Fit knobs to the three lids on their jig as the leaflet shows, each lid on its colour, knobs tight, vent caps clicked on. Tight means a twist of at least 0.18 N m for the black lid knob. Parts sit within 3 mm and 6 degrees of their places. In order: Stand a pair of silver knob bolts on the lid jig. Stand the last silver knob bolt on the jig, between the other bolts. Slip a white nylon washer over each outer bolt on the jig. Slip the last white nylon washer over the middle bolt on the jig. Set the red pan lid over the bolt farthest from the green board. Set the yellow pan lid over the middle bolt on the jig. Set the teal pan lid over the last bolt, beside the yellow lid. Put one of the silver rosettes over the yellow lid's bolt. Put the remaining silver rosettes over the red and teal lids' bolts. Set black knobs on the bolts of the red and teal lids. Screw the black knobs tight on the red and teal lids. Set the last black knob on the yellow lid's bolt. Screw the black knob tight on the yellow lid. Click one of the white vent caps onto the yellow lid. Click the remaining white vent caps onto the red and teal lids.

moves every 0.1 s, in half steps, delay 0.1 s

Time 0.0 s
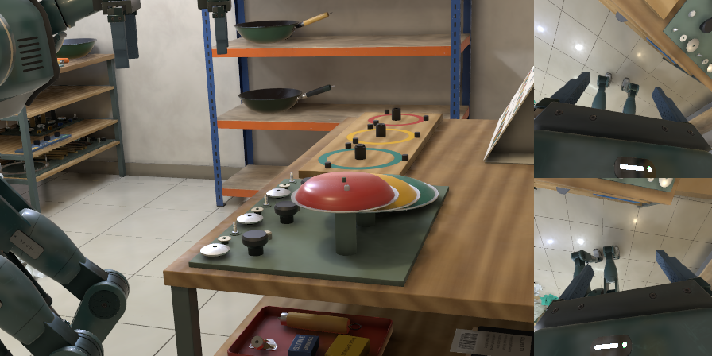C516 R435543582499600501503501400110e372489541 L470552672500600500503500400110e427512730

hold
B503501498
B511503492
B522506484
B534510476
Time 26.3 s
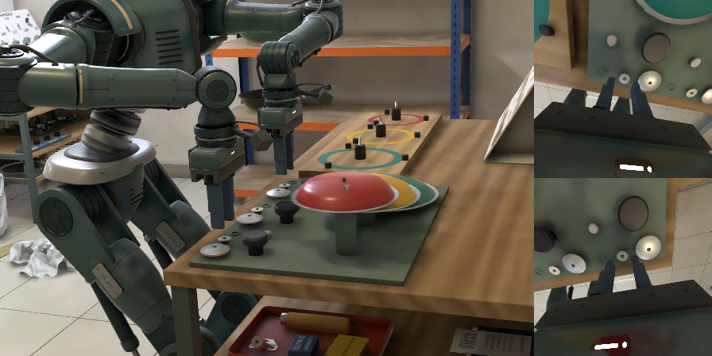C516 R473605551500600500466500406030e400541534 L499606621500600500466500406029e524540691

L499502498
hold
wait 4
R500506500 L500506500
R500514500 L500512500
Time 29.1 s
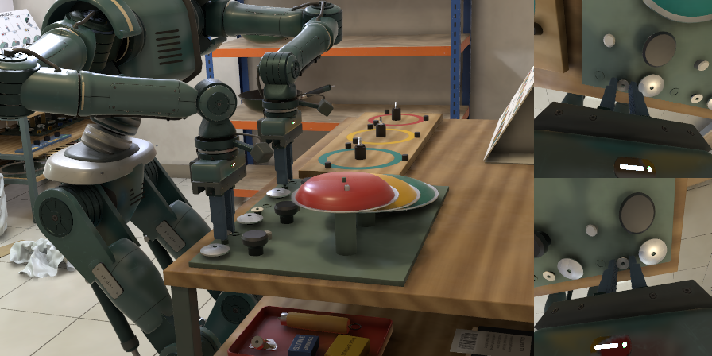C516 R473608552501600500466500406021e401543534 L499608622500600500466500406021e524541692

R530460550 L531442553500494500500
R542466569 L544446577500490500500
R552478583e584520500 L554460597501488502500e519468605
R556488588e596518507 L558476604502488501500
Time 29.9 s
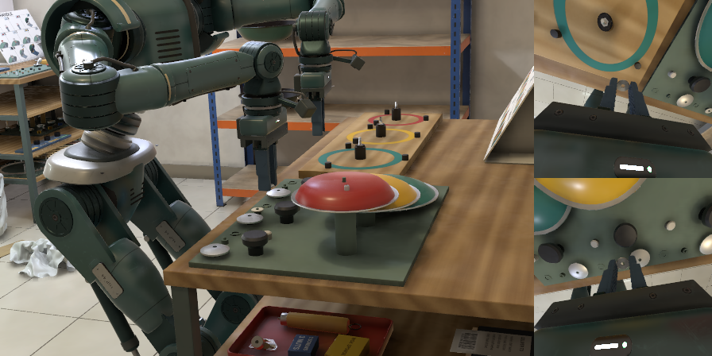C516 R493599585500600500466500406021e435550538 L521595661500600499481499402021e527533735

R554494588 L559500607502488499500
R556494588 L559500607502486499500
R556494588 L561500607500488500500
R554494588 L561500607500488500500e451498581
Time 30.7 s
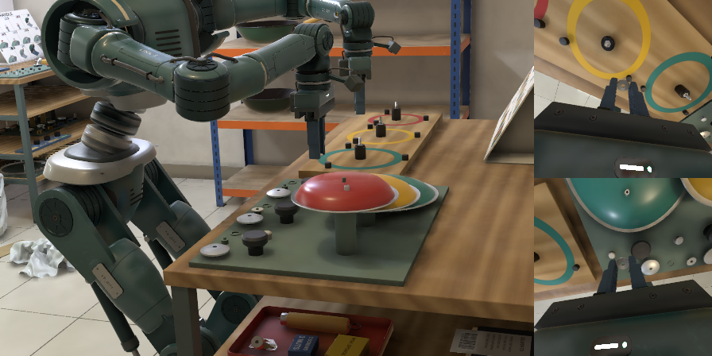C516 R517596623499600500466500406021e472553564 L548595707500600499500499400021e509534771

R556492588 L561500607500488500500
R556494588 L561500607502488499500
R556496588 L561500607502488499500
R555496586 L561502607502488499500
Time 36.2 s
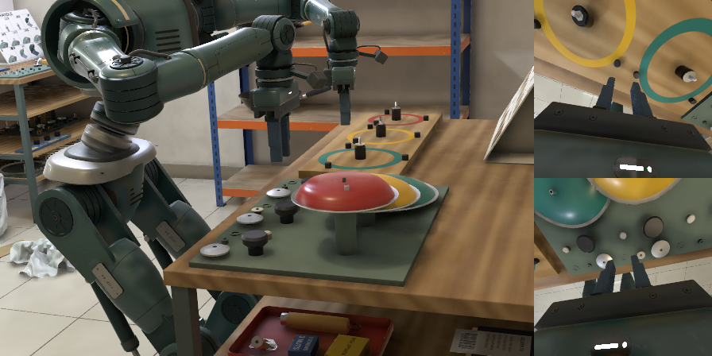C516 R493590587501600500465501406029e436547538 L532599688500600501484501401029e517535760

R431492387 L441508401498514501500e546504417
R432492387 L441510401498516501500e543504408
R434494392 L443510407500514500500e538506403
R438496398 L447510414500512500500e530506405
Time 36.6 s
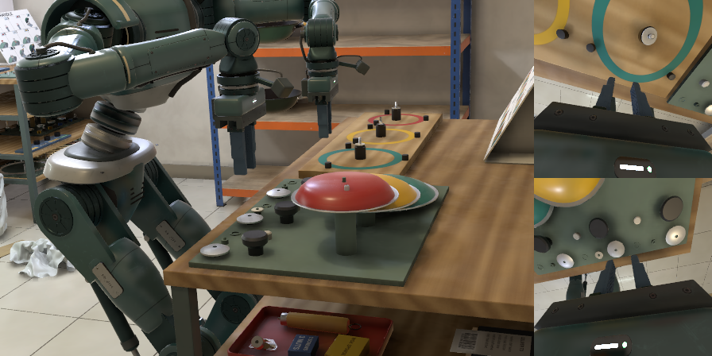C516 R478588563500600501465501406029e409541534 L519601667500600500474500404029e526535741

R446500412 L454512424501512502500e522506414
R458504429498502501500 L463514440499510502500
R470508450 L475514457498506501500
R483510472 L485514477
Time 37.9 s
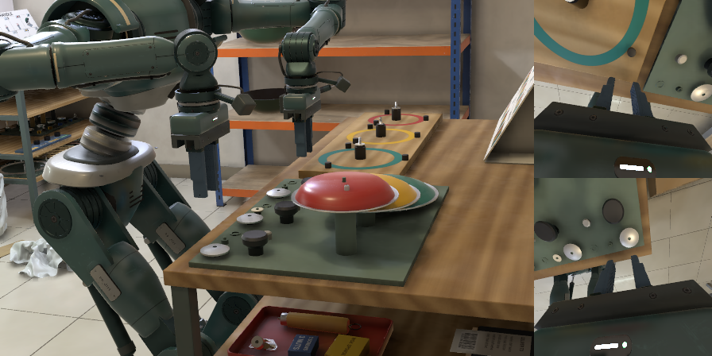C516 R467590544500600500465500407029e392537533 L509605650500600500466500406029e528538721

B500479500
B501476500
B501472500
B500469500
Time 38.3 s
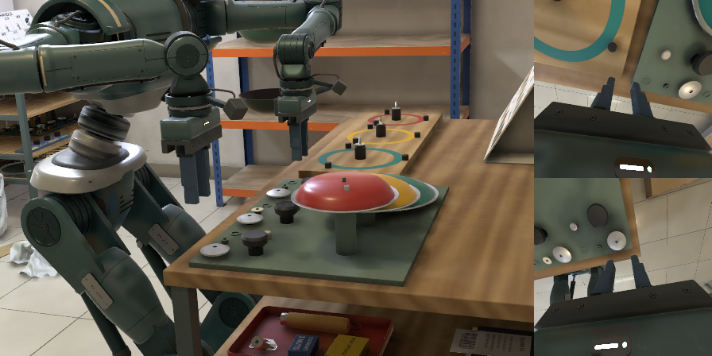C516 R464590535500600500465500407029e389537523 L506605641500600500466500406029e525538711

B500467500
B500466500
B501464500
B501462500
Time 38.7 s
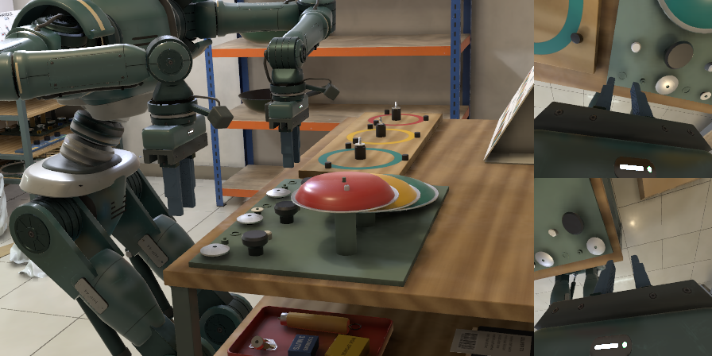C516 R459590521500600500465500407029e384537509 L501605628500600500466500406029e520538697

R499500498 B500461500
B500462500
B500462500
B501463499
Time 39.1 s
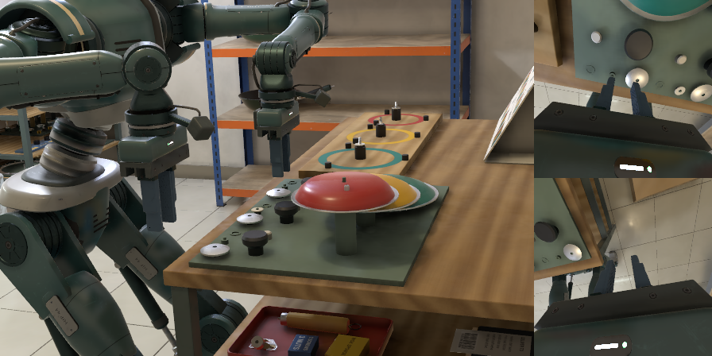C516 R453590506500600500465500407029e378537494 L496605612500600500466500406029e514538682

B501464499
B500467500
B500469500
B500471500
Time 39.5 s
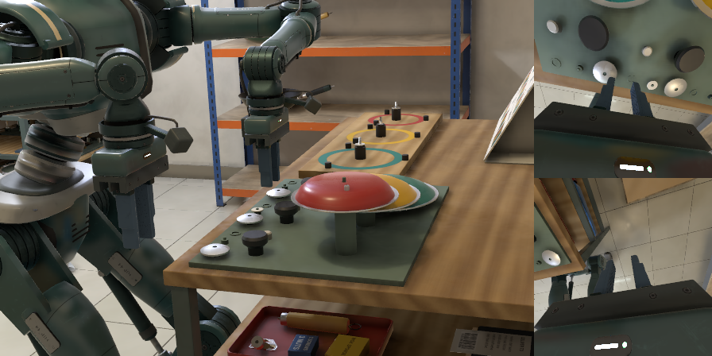C516 R448590491500600500464500407029e373537480 L491605598500600500466500406029e509538668

B501475500
B500479500
B500482500
B500486500
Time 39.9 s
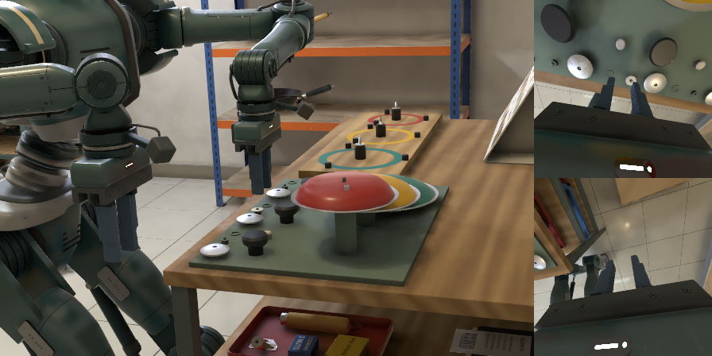C516 R445590482500600500464500407029e370537471 L487605588500600500466500406029e506538659

B500491500
B500495500
hold
hold
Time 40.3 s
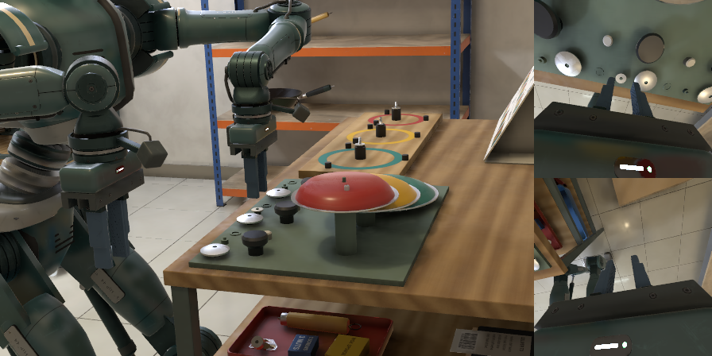C516 R443590478500600500464500407029e369537468 L486605585500600500466500406029e505538656

hold
hold
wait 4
L499506502
L497516505
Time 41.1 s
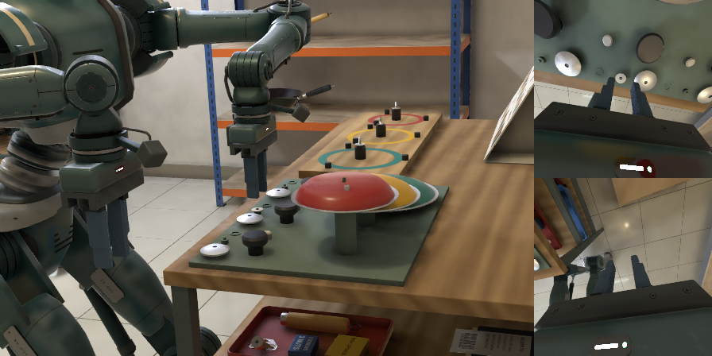C516 R444590478500600500464500407029e369537468 L486605585500600500466500406029e505538656

L497526505
L499530504
L501528502
L500524500
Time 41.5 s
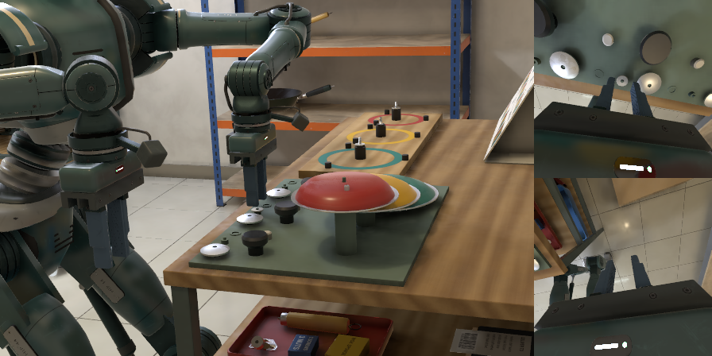C516 R444590478500600500464500407029e369537468 L486610586500600500466500406029e505541657

L498516501
hold
L500500500
L502500499499500498487
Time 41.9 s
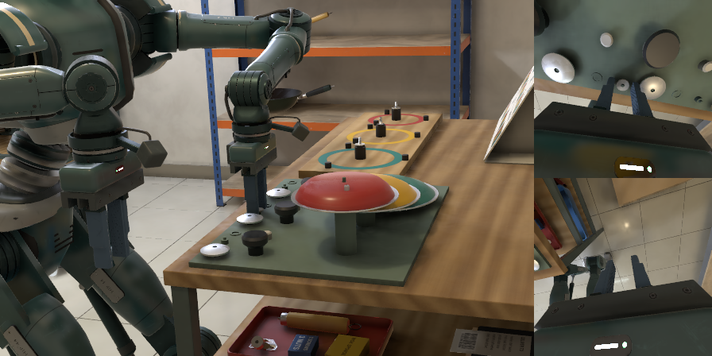C516 R444590478500600500464500407029e369537468 L485613586500600500466500406029e505542657

hold
L500500500500500500500
hold
hold
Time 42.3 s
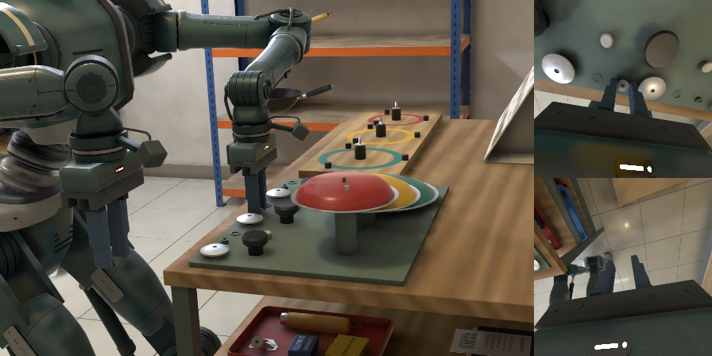C516 R444590478500600500464500407029e369537468 L486613586500600500466500406021e505542657

L500500500500500500494
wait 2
L500488500
L501472504
L506452513500498500500
L514440527500494500500
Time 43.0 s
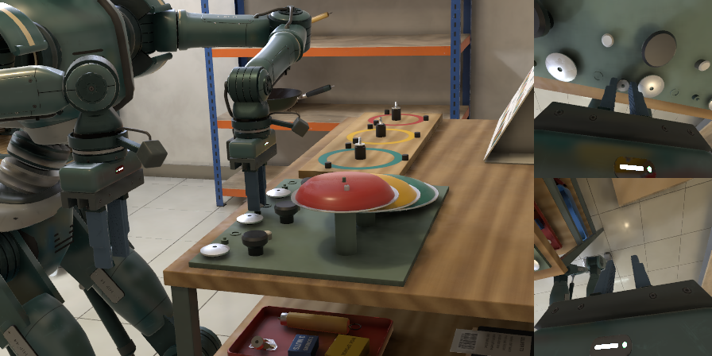C516 R444590478500600500464500407029e369537468 L486609587500600500466500406021e505539658

L530434552500490500500
L544438577500486500500
L554454597501482502500
L561472607501478502500
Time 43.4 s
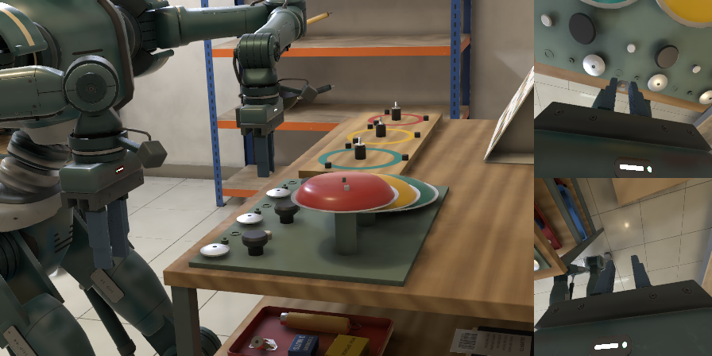C516 R444590478500600500464500407029e369537468 L493596599501600499474499403021e501533677

L564486610502478499500e450492605
L565496612502478499500e444496598
L564500610502478499500e444502584
L565502612500478500500e442504572
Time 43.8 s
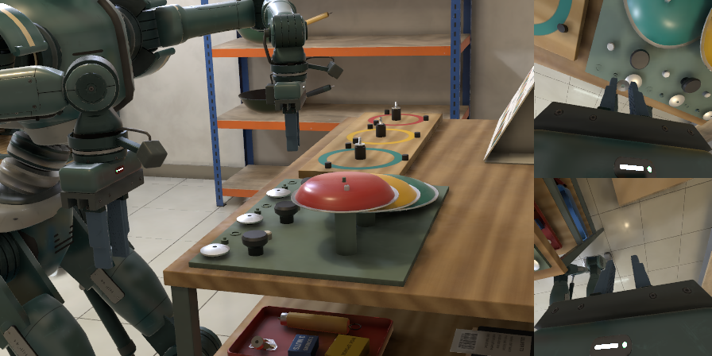C516 R444590478500600500464500407029e369537468 L507593623500600500491500400021e489533698

L565502612500476500500
L564502610500476500500
L565502612502478499500
L565502612502478499500
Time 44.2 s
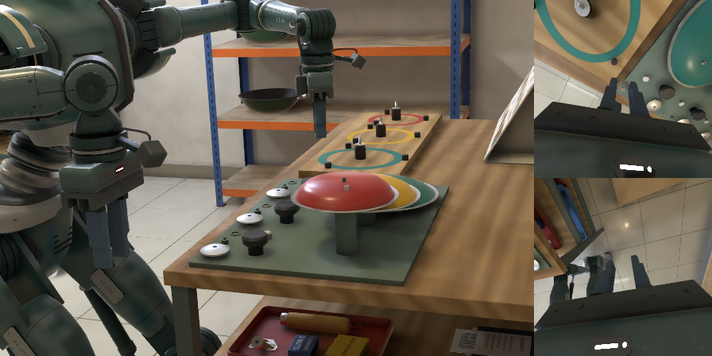C516 R444590478500600500464500407029e369538468 L521594647499600499508499400021e478535710

L567502611502478499500
L567502611501478498500
L565502612501478498500e486498510
L565502612500478500500e498494501
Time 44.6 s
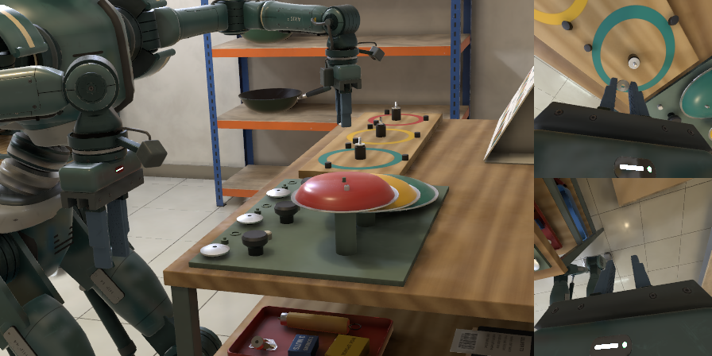C516 R444590478500600500464500407029e369538468 L535594671500600500524500403021e473535714

L567502611500478500500
L568504609501478498500
L564506602501480498500
L557508592502482499500
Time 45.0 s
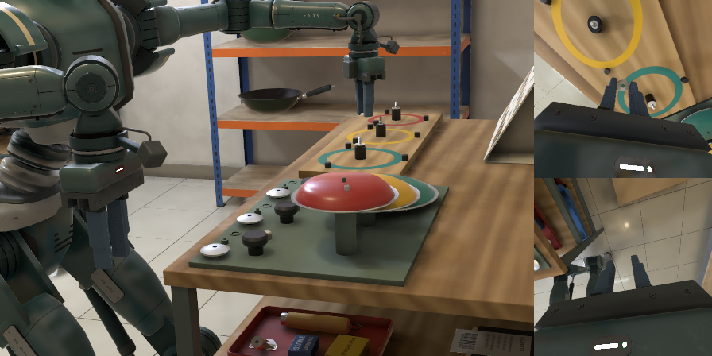C516 R444590478500600500464500407029e369537468 L549595696500600499540500408021e477535711

L548510575502484499500
L538512556501488498500
L525512534501492498500
L513512517
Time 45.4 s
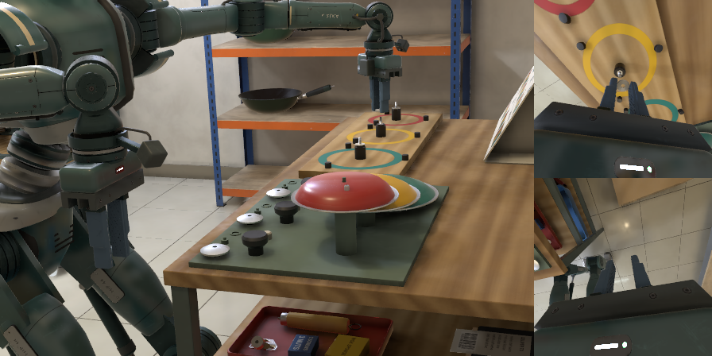C516 R444590478500600500464500407029e369537468 L557597711500600500549500413021e483536705

L506508507
hold
hold
L501500498
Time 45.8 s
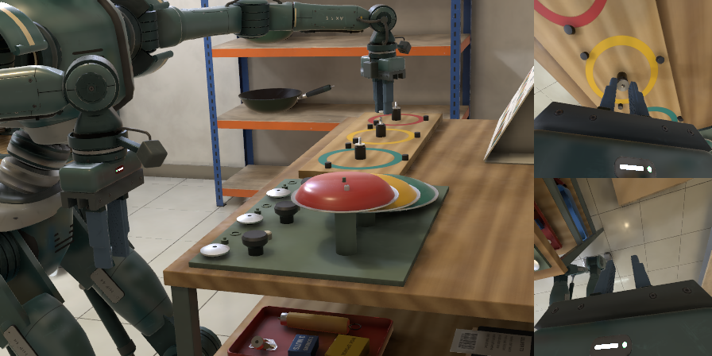C516 R444590478500600500464500407029e369537468 L559598712500600500550500413021e484537704

hold
hold
hold
L494502495
L489506493
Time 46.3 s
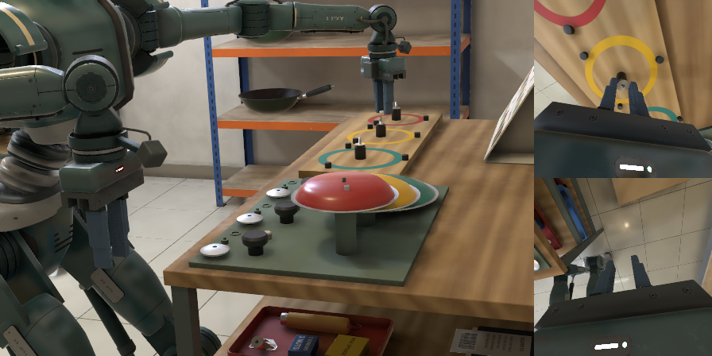C516 R444590478500600500464500407029e369537468 L559598712500600500550500413021e484537705

L490508495
L493508496
L497510497
L498512501
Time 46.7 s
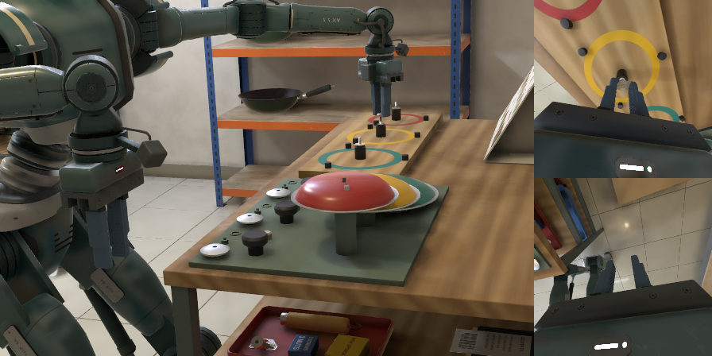C516 R444590478500600500464500407029e369537468 L557600711501600500550500413021e482537706

L500516500
L500518500
L500516500
L500512500
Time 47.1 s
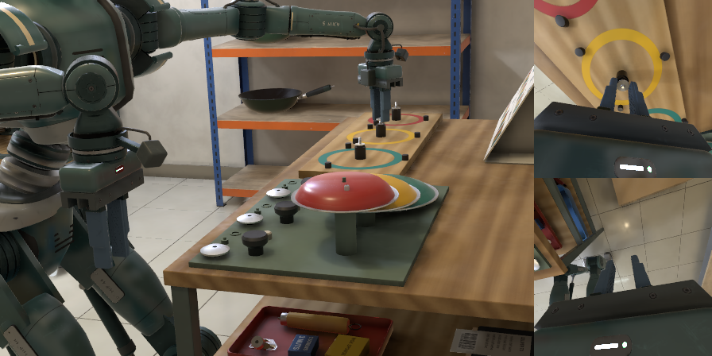C516 R444590478500600500464500407029e369537468 L557603711500600500550500413021e482538706

L500510500
L502506499
L502506499
hold
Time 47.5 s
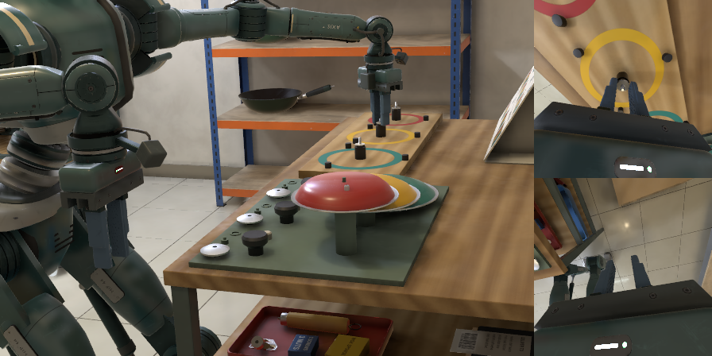C516 R443590478500600500464500407029e369537468 L557604711500600500550500413021e483539706

L500506500498500501500
hold
hold
L500502500
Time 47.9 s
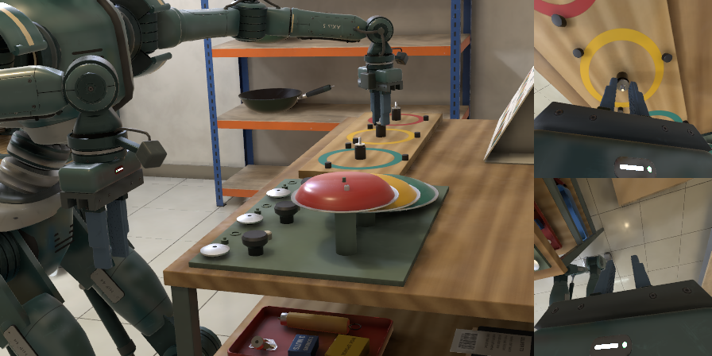C516 R443590478500600500464500407029e369537468 L557604711500600500550500413021e483539706

L500500500500500500510
L500500500500500500508
hold
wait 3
L500496500
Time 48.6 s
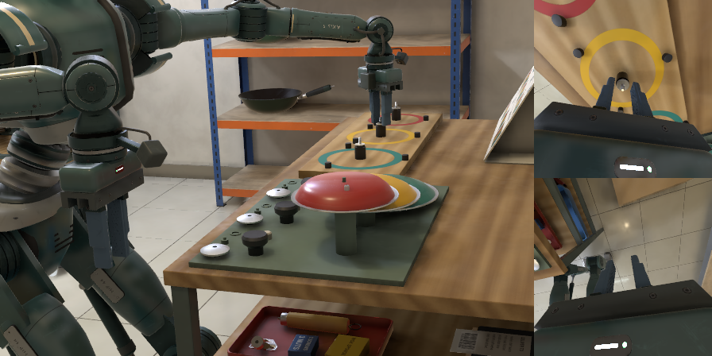C516 R444590478500600500464500407029e369537468 L557604711500600500550500413029e482539706

L499486498
L501474496500498500500
L495464476500488500500
L491460450500476500500
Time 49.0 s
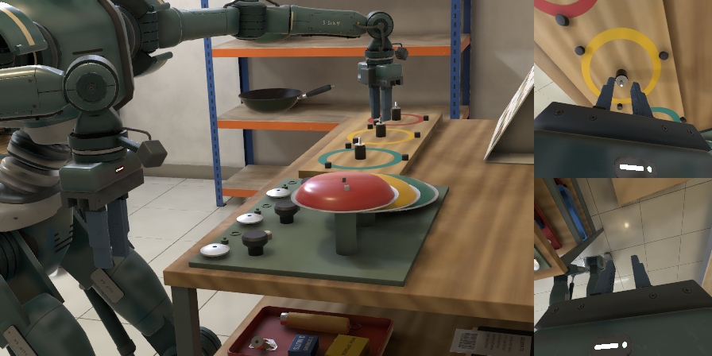C516 R444590478500600500464500407029e369537468 L556599709500600500553500415029e482537707

Re500502500 L486464419501462502500e490480509
L482472393501452502495
L478478379501444502500
L477482375498440501500
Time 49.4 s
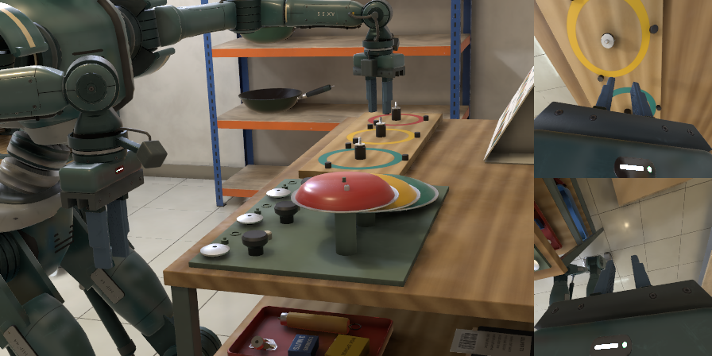C516 R443590478500600500464500407029e369537468 L553593688500600501578500437024e481534708

L478484371498440501500
L475484370498440501500
L475484370499440502500
L478484371499440502500e537482456
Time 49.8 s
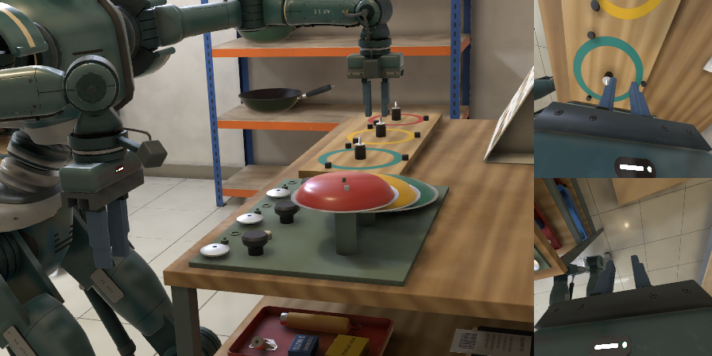C516 R444590478500600500464500407029e369537468 L548589660500600500597500476024e486533702

L478484371500438500500e541484448
L478482371500438500500e541488442
L477484373498440501500e542490433
L478484373498440501500e539486428
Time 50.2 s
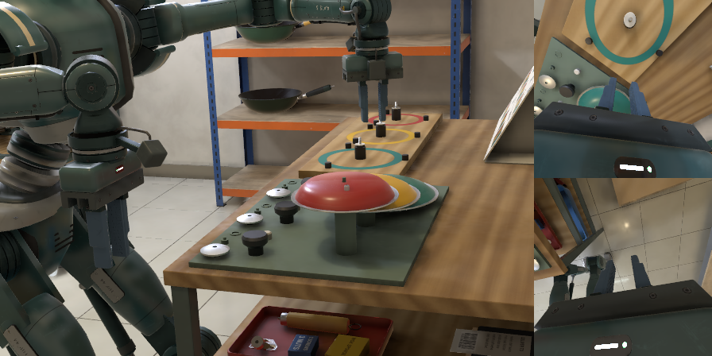C516 R444590478500600500464500407029e369537468 L543586632500600500598500521024e495530689

L478484371500440500500
L478482371500440500500
L478482371498440501500
L478482373498438501500
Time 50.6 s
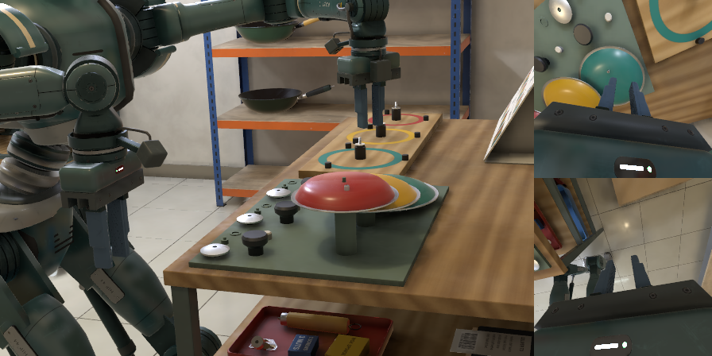C516 R444590478500600500464500407029e369538468 L538582605500600500580500561024e502527670

L478484371500440500500
L478484371500440500500
L478484371500440500500
L479486375499442498500
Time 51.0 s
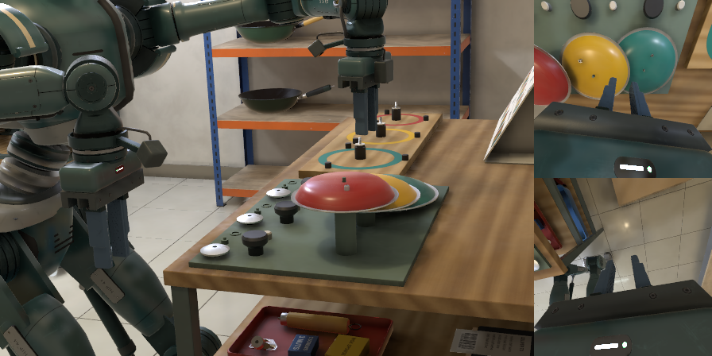C516 R444590478500600500464500407029e369538468 L534579577500600501545500589024e504525645

L479488381499444498500
L480492391498448501500
L486498410498458501500
L490504432499468498500
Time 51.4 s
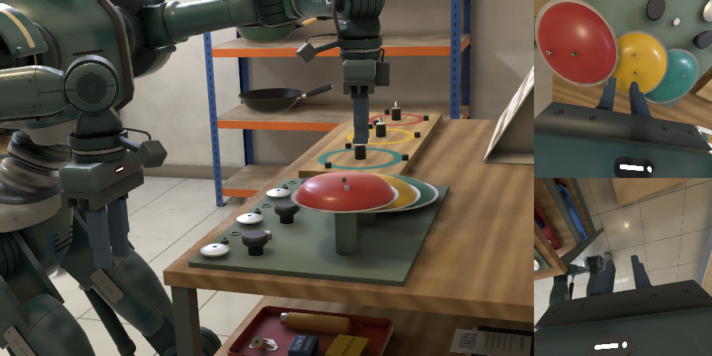C516 R444590478500600500464500407029e369538468 L529577554499600500510500600024e498525622

L493506456499478498500
L497508476499488498500
L502506491
hold
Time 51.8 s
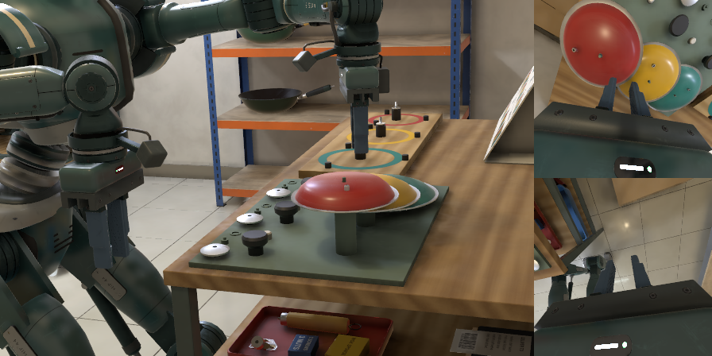C516 R444590478500600500464500407029e369538468 L528578547500600500498500600024e495526614

L500500500
hold
hold
B500496500
B500488500
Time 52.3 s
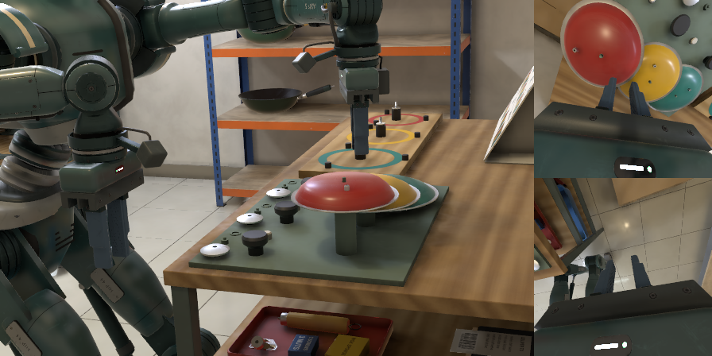C516 R443590478500600500464500407029e369538468 L528578547501600500499500600024e495526614

B500480500
B500474500
B500470500
B499468500
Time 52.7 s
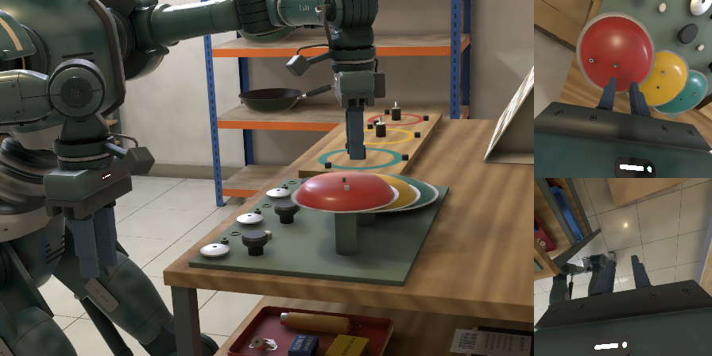C516 R440590468500600500464500407029e365538458 L525578537501600500499500600024e491526604

B499470500
B500474500
B500479500
B500486500
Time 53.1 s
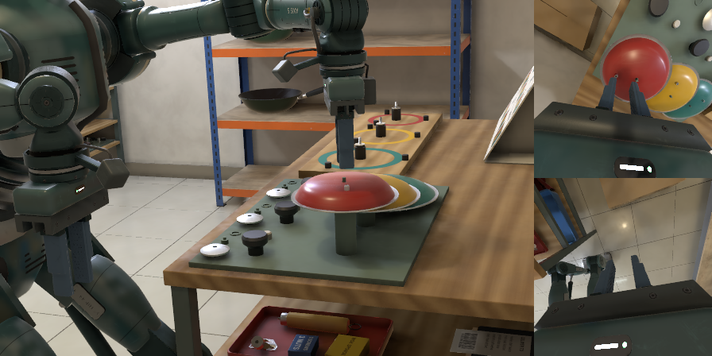C516 R436590457500600500464500407029e361538447 L520578526501600500499500600024e487526593

hold
hold
hold
B500499500
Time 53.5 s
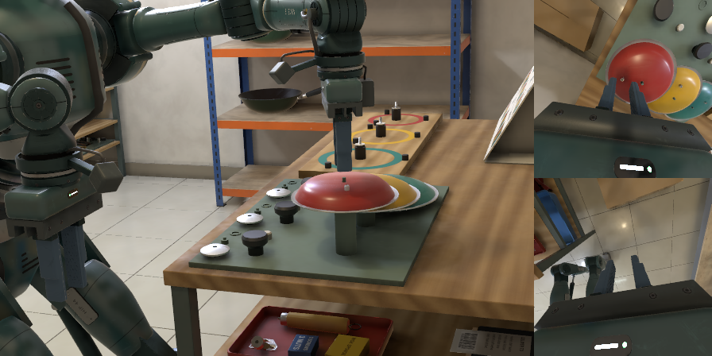C516 R435590456500600500464500407029e360538446 L520578525501600500499500600024e487526592

hold
hold
hold
hold
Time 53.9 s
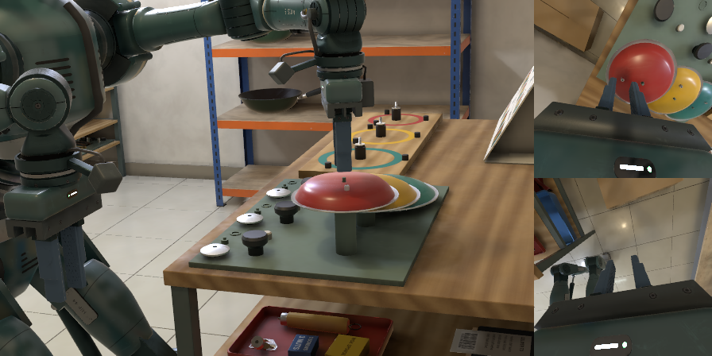C516 R435590456500600500464500407029e360538446 L520578525501600500499500600024e487526592

hold
L502506499
L504516501500502500500
L506526500
L506532500
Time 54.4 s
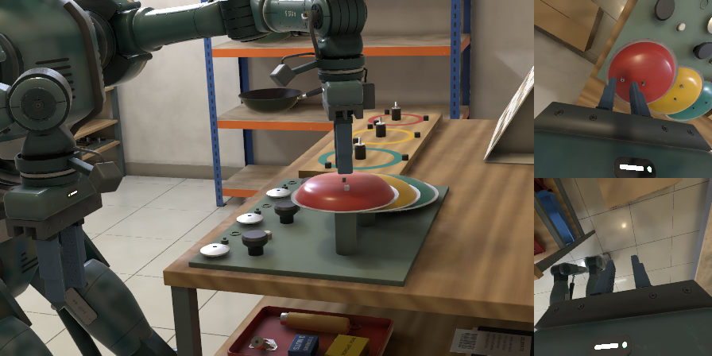C516 R435590456500600500464500407029e360538446 L520580525501600500500500600024e487527591

L502530501498500501500
L500522500
L500514500
hold
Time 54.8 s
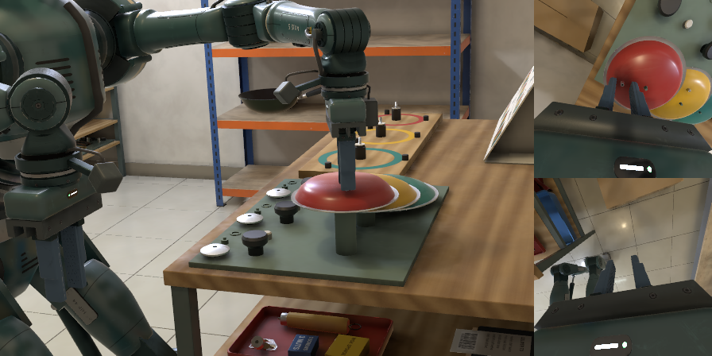C516 R435590456500600500464500407029e360538446 L521586525500600499500501600024e487530592

L500502500
L500502500500500500476
hold
hold
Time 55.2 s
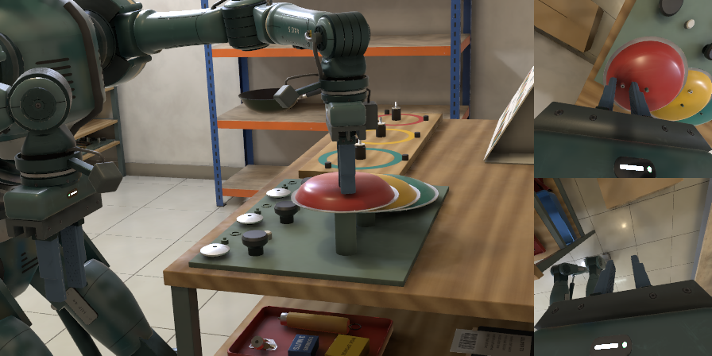C516 R435590456500600500464500407029e360538446 L521586525500600500500500600017e487530592

hold
hold
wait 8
L500496500
L500488500
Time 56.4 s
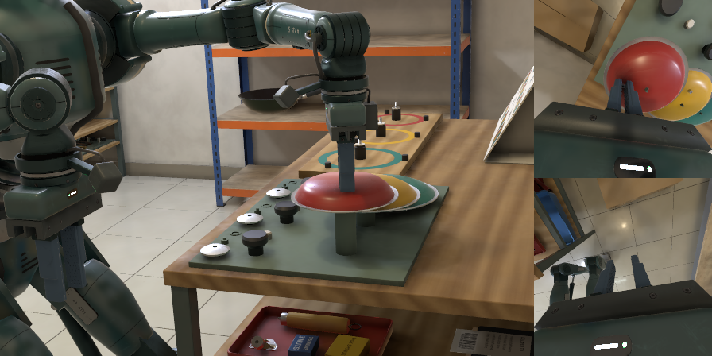C516 R435590456500600500464500407029e360538446 L521586525500600500500500600007e487530592

L500474500
L500464500
L500458500
L500458500
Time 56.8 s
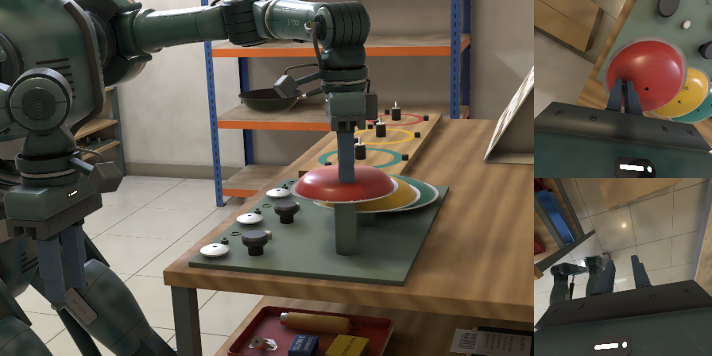C516 R435590456500600500464500407029e360538446 L521581525500600499500501600007e487527592

L500466500
L500478500
L500488500
hold
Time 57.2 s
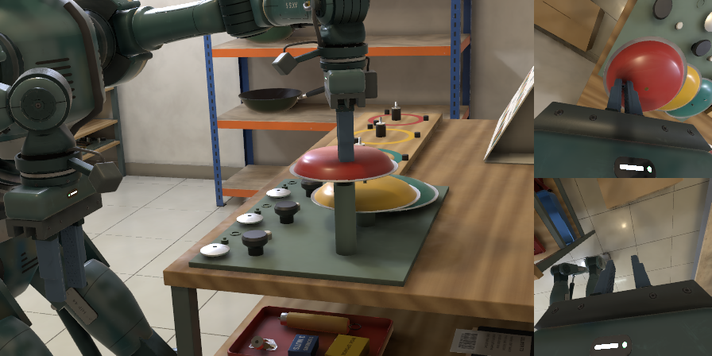C516 R435590456500600500464500407029e360538446 L521575525500600499500501600007e486524591

hold
hold
B500501500
B500505500
B500510500
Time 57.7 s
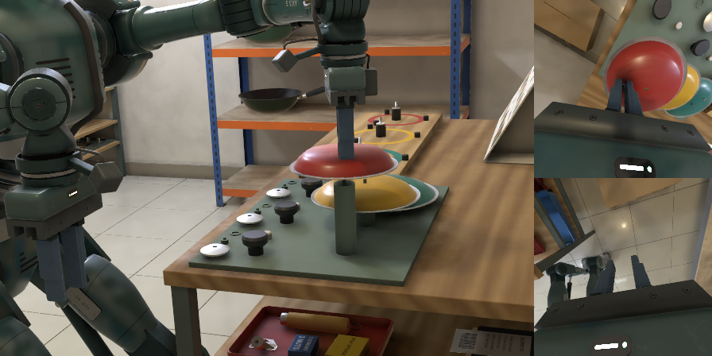C516 R435590456500600500464500407029e360538446 L521574525500600499500501600007e486524592

B500515500
L501500502 B500520500
B500524500
B500528499
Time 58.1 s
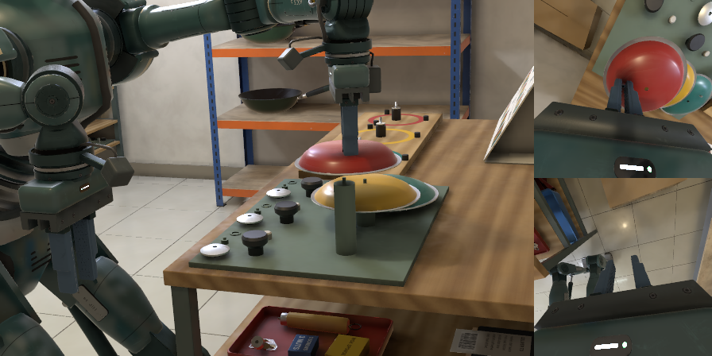C516 R438590464500600500464500407029e363538454 L524574533500600499500501600007e489524599

B501531499
B501534499
B500536500
B500537500
